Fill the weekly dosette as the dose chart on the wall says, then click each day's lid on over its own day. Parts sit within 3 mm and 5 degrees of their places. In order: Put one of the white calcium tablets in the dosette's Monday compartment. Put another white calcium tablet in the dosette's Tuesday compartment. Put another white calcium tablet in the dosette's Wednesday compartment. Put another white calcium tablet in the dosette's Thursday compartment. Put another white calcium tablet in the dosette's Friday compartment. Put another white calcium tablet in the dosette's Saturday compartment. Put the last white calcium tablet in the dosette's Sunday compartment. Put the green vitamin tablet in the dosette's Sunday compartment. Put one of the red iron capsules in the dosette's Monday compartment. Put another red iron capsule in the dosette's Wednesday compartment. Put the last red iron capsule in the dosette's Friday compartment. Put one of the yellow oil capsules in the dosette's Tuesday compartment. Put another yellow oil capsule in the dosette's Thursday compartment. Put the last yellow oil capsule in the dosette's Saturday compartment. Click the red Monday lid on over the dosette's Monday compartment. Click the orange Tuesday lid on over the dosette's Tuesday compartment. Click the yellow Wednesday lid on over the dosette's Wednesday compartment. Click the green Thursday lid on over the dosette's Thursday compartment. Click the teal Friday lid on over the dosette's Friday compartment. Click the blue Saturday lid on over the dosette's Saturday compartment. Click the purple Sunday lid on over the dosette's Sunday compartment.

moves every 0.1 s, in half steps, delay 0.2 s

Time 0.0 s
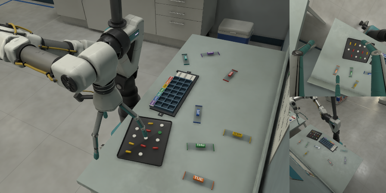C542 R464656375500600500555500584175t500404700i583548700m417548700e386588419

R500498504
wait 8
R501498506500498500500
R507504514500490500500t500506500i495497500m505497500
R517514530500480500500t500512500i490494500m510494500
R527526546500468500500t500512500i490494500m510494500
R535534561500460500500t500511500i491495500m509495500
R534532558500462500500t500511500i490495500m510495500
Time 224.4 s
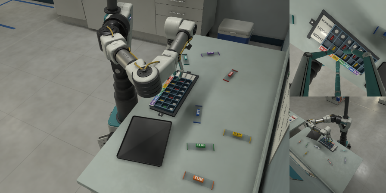C542 R524703507500600500464500407037t500475700i521513700m478513700e491642427

Rt500501500i498498500m503498500
Rt500502500i496497499m504498499
Rt500498501i501500501m499500501
hold
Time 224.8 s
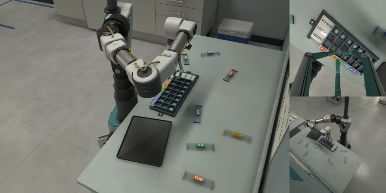C542 R524703508500600500464500407028t500481699i518510699m482510699e491642427

hold
R519498507500490500500
R545498512500480500500
R578500519500468500500
R604500527500458500500
R619500529500452500500
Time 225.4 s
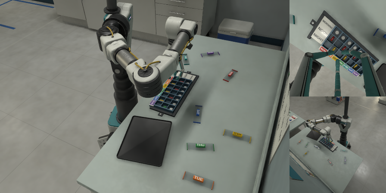C542 R528703508500600500469500405030t500479700i519510700m481510700e495642429

R627500532498450499500
R627500532499450497500
R627500532499448497500e565496554
R627500532501448498500
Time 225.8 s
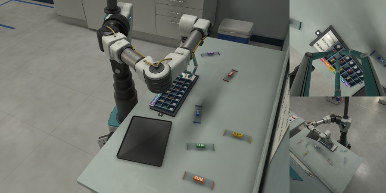C542 R546703512499600500493500400030t500479700i519510700m481510700e507643437

R628498530501448498500
R630498531501448498500
R630498531499448497500
R630500531499448497500
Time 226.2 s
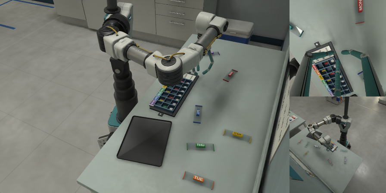C542 R563704516499600500518500402030t500479700i519510700m481510700e515642444

R627500532499448497500
R627500532499448497500
R625500531499448497500
R617500528499450497500
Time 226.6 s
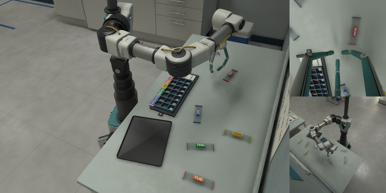C542 R584704521499600500544501410030t500479700i519510700m481510700e525642456

R605502525499454497500
R581512522499460497500
R558522516499468497500
R534528510
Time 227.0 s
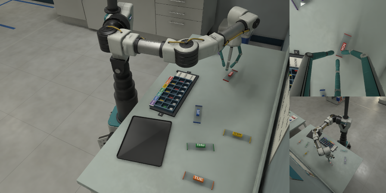C542 R603704525499600500566501425030t500479700i519510700m481510700e533641470

R516528505
hold
R499510502500498500500
R499502502
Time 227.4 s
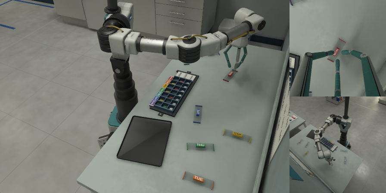C542 R611708526500600500576500435030t500479700i519510700m481510700e537642477

hold
hold
hold
R493508500
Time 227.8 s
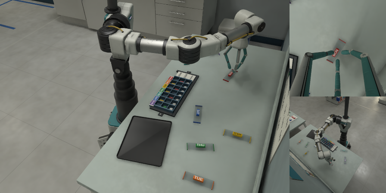C542 R611710526500600500576500435030t500479700i519510700m481510700e537643477

R488522497
R489534495
R492540497499500497500t500502500i498499500m502499500
R496534500t500505499i494497498m506497498
R496526502t500502500i497499500m502499500
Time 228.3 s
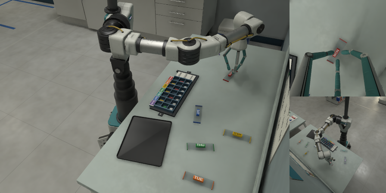C542 R610712526500600500576500435030t500479700i519510700m481510700e536644476

R499514502t500505500i496498500m504498500
Ri497498501
Rt500505500i496497500m504498500
Rt500499500i495497500m499500500
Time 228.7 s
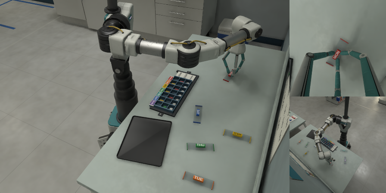C542 R610717526501600500576499435020t500483700i514508700m486508699e536647475

Ri495497500m499500500
Ri495496500
Ri494496499
Ri494495499
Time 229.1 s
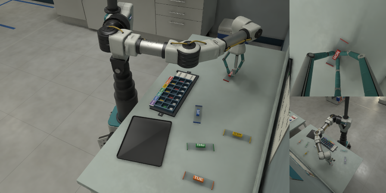C542 R610718525501600500576499435019t500482700i511507700m486508700e536647475

Ri494495499
Rt500503499i497497498m502499499
Rt500506498i494495497m506497498
hold
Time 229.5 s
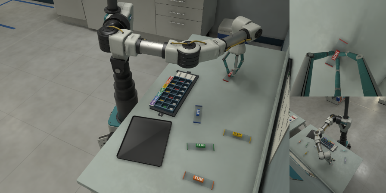C542 R610718526501600500576499435016t500481700i507505701m486508700e536647475

R498486503
R493474503500502500500
R477458499500514500500
R454448497500526500500
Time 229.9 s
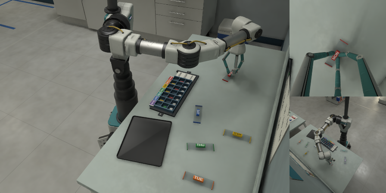C542 R610717526501600500576499435012t500482699i506506700m490506698e536647475

R424438492500542500500
R401434488500552500500
R384436485502560501500
R377444485501564503500
